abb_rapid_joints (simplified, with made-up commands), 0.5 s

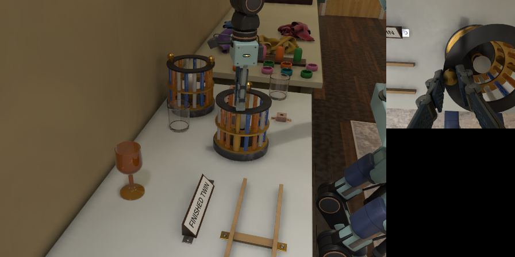R joints 13 32 43 99 -25 60 -160, 497 161 199, 0 0 -100, 32 -95 0, 22. Torso joints 322. Base. Camera 371 1114 669, 23 -83 -51, -96 -27 0
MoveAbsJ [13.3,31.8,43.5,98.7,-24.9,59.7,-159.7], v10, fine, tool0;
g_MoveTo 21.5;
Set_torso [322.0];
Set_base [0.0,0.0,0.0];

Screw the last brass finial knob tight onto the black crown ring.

MoveAbsJ [6.9,29.1,34.1,99.1,-18.8,57.6,-122.6], v80, fine, tool0;
g_MoveTo 0.0;
